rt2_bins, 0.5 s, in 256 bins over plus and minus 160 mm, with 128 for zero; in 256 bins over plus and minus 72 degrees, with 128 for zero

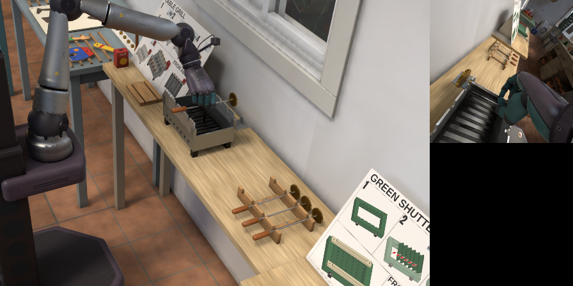R 529 -128 163, 12 0 -99, -1 -100 0, 0, tips 18 37 106, 19 52 108, 6 45 65, -11 42 57, -22 41 52. Base. Camera -275 -1458 1171, 43 68 -59, 87 -48 8

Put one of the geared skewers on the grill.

0 128 129 120 127 128 129 254 128 128 128 128 128 128 128 128 128 128 128 128 128 128 128 128 128 128
